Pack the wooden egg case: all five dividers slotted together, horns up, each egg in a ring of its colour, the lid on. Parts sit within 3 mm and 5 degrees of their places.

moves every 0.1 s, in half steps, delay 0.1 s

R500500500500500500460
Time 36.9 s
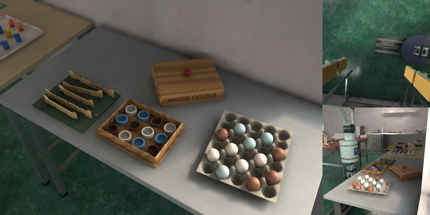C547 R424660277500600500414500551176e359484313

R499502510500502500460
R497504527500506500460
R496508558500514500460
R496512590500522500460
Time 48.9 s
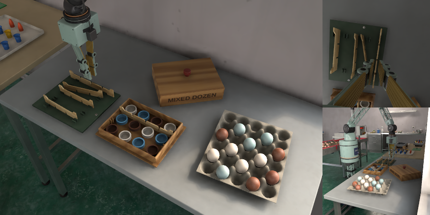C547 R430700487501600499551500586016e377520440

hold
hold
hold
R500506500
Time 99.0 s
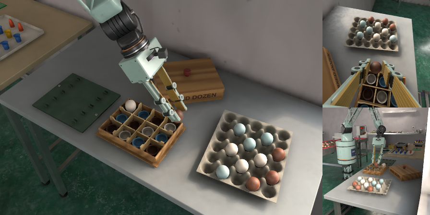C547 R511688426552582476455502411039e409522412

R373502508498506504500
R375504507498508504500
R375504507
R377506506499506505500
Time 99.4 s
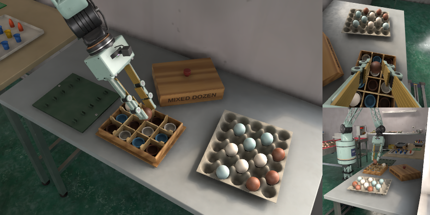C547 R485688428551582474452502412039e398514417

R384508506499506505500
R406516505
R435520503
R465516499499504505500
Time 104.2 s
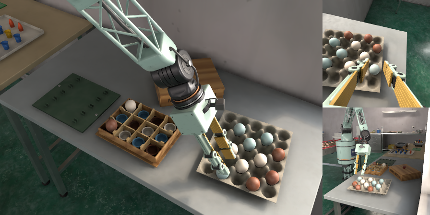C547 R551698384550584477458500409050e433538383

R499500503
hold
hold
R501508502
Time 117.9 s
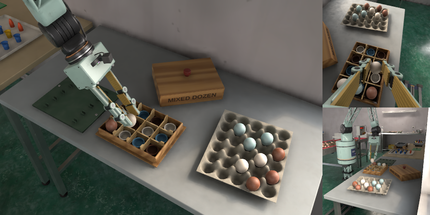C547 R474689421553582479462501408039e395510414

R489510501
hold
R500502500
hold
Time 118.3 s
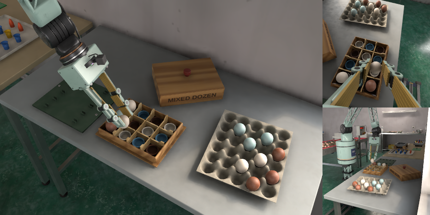C547 R470692422551583478461500408039e394510417

hold
R500510500
R500522500
R500542500
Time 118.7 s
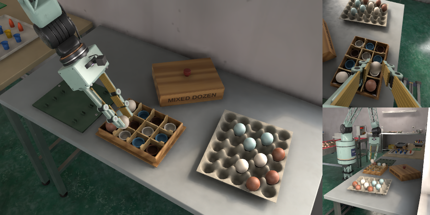C547 R470693422551583478461500408039e395511417

R498556501
R500554500
R500542500
R500524500
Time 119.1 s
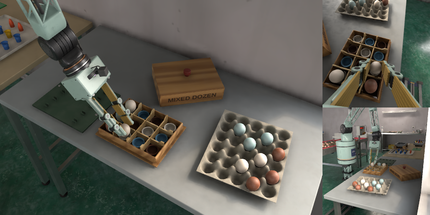C547 R470704422551583478461500408039e400519421

R500512500
hold
hold
R500500500500500500500
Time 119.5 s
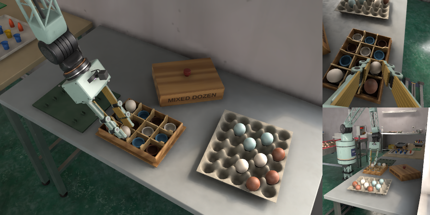C547 R470706422552583478461500408039e402522422

hold
hold
hold
R500500500500500500510
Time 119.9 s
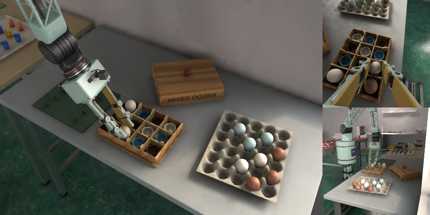C547 R470706422552583478461500408039e402522422

R500500500500500500506
hold
hold
hold
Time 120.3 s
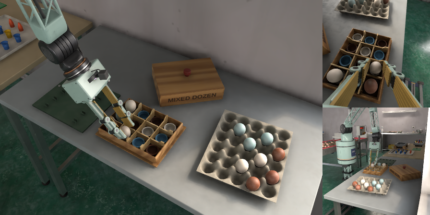C547 R470706422552583478461500408045e402522422

hold
R500484500
R503466501
R522446502
R546438504500500500505
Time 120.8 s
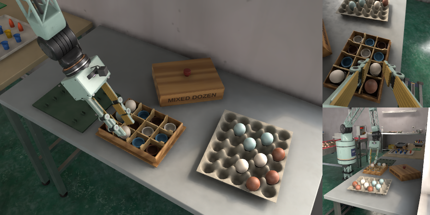C547 R470701422552583478461500408045e400519421

R581452505
R604474505
R624494508
R627498508
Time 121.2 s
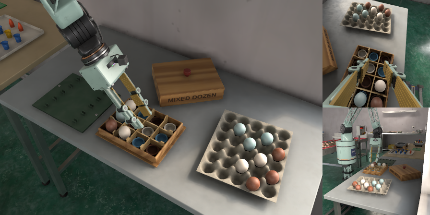C547 R488693423551583478460500408050e401515414

R627496508501500497500
R627498508
R627498508501500495500
R627500508501500495500
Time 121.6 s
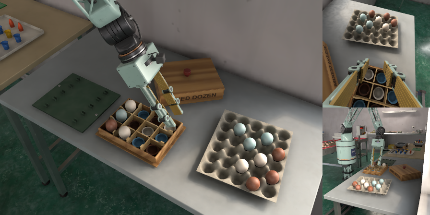C547 R514692425549584477459499409050e411524411

R629500509
R628498507
R628498506
R628502506501500493500
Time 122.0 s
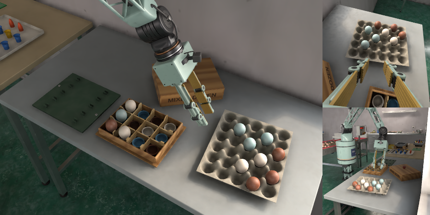C547 R541692427549584477459499409050e422537409

R623508506
R614514506
R589520502
R563526501
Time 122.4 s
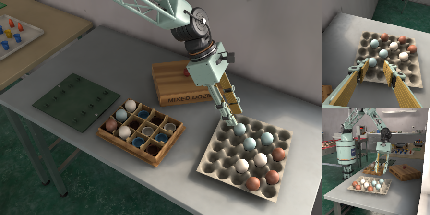C547 R562694428548584476458498409050e433555408

R532520500
R513510499
R502504499
R500504500
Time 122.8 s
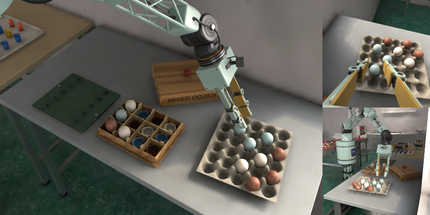C547 R571697428550583477458500409050e437564407

hold
hold
R501508502
R501516502
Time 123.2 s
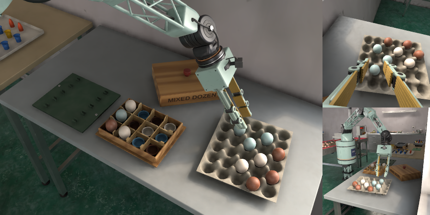C547 R571698428551583477459500409050e437564407

R501530502
R500536500
R500536500
R500528500500500500500
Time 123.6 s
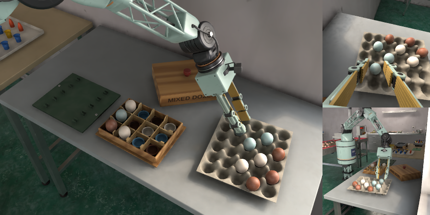C547 R571704429551583477458500409050e438568408

R500516500
R500508500
hold
hold
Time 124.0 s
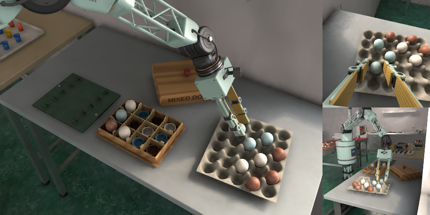C547 R571707429551583477458500409050e439571408

R500500500500500500485
hold
hold
hold
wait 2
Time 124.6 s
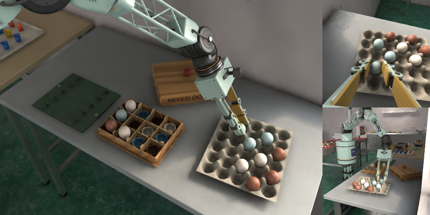C547 R571707429551583477458500409039e439571408

R500500500500500500495
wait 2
R500482500
R497460499
R485428502
R469414506
R436426513
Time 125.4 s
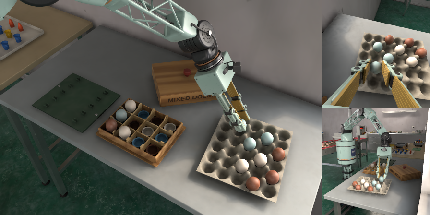C547 R570700429552582477459501409039e437564408

R408452520
R388480525
R376494525498500504500
R374500526
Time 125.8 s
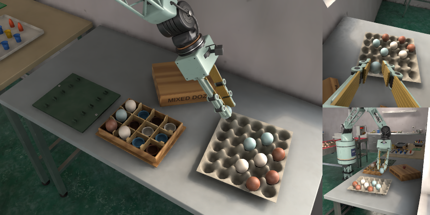C547 R553688433553582478459502409039e426545410

R373500524
R374502526
R373504524499502505500
R373502524
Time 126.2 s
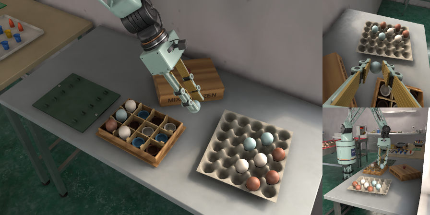C547 R527688438553582479460502408039e414531415

R376502525499500505500
R376506525
R382510523
R405514520
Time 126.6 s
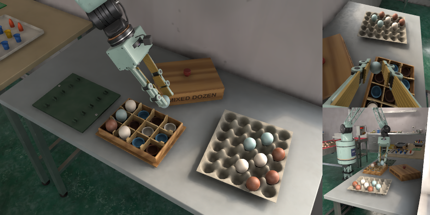C547 R500688444553582479461502408039e402521422

R431518512
R462518506
R486512503
R498506501499500503500
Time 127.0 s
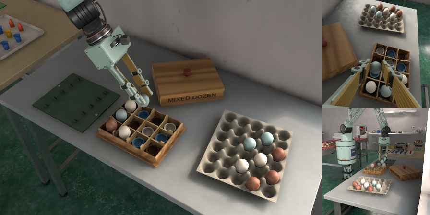C547 R485691447553582478461501408039e395519427

hold
hold
R500510500
R500524500
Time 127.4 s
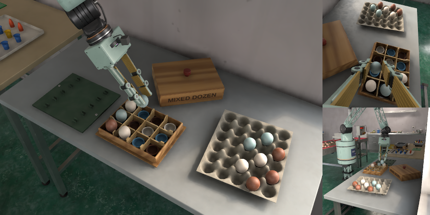C547 R485692447552583478461500408039e396520427

R500542500
R500554500
R500552500
R500542500
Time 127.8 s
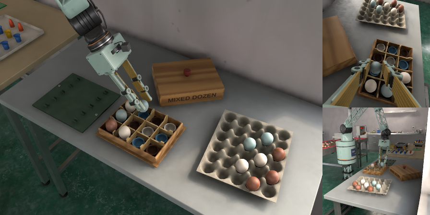C547 R485700447551583478460500408039e399525430

R498524501
R500512500
R500504500
hold
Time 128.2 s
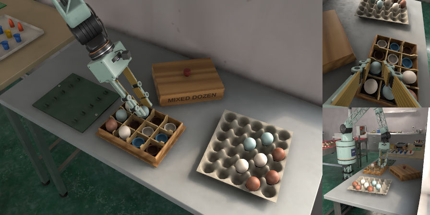C547 R485706447552582478461500408039e401530432

R498502501501500502500
hold
hold
R500500500
